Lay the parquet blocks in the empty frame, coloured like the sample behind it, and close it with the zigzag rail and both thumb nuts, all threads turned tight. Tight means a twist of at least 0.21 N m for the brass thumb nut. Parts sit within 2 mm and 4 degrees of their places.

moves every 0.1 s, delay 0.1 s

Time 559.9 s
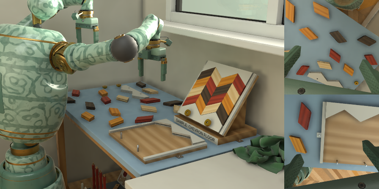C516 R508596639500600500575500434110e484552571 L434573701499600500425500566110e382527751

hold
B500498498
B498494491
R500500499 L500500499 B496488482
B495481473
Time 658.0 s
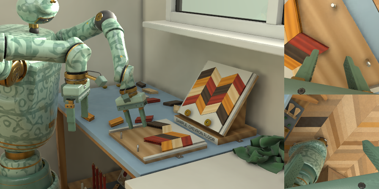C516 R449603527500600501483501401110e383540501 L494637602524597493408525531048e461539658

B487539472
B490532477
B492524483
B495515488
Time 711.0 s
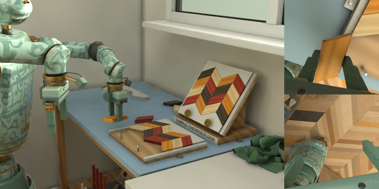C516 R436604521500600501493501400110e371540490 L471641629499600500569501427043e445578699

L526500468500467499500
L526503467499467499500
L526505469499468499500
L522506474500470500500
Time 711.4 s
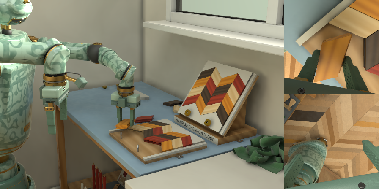C516 R436604521500600501493501400110e371540490 L483641615499600501595501470043e447577679

L516506480500474500500
L509504489500485499500
L503502498500495499500
hold
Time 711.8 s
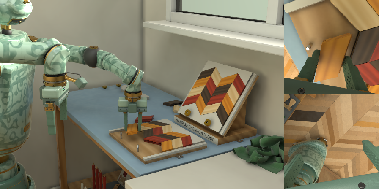C516 R436604520500600501493501400110e371540490 L489643608499600501600501500043e445578664

L499500501
L500501500
L501512501
L502522502499500500500
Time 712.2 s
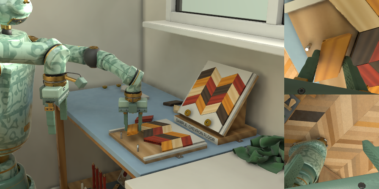C516 R436604520500600501493501400110e371540490 L490644608499600501600501500043e445578664

L502519502
L501511501
L500505500
L501502500500500499510
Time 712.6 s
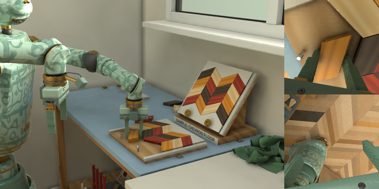C516 R436604521500600501493501400110e371540490 L490652609499600500600501500043e445583663

L500500500500500500505
hold
hold
L500499500500500498500
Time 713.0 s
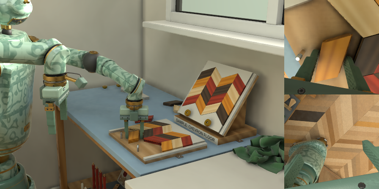C516 R436604521500600501493501400110e371540490 L491652608499600500600501500048e444583662

L501495500500500492500
L500491500500500486500
L500490500500500483500e506484521
L501492500500500484500
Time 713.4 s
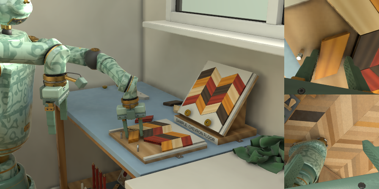C516 R436604521500600501493501400110e371540490 L491650608514599500599486500048e446581668

L506496500500500491500
L510499500
L511500500
L508499500
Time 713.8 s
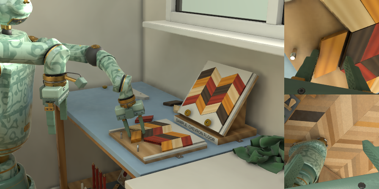C516 R436604521500600501493501400110e371540490 L494648608525597500597475500048e447578671

L504499500
hold
hold
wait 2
L494491501
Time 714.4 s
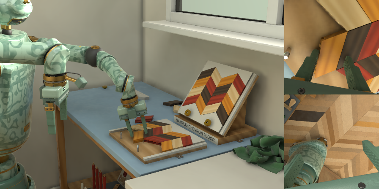C516 R436604521500600501493501400110e371540490 L496648608525597500597475500048e446578669

L490482501
L493475500
L497474502500498500518
L500485515500487502500
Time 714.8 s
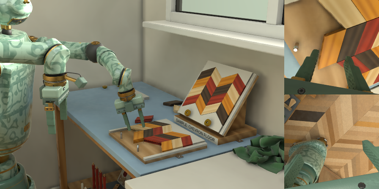C516 R436604521500600501493501400110e371540490 L493640608525597500597475500048e447574672

L502498530500475504500
L503504536499470504500
L503504536498469504500
L502504535498469504500e500492517
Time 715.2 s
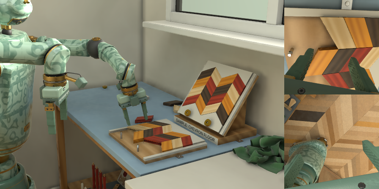C516 R436604521500600501493501400110e371540490 L494639621519598507591479536066e448571677

L502503534498469504500e500493516
L502503534497469504500
L503504535497469504500
L503502535497469503500
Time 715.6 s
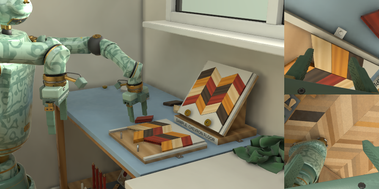C516 R436604520500600501493501400110e371540490 L495641636509599510565486575066e447568686

L503500534496469502500
L503500533496470502500
L503501533496470502500
L503503533496469501500
